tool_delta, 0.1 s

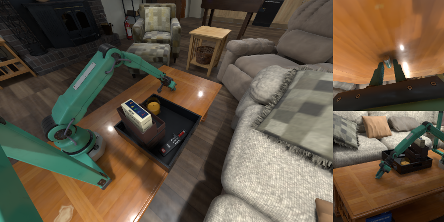R 54 567 748, 41 79 45, -78 5 62, 25. Camera 584, 0 75 66, 100 0 0

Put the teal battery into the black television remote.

R499499501498521501500
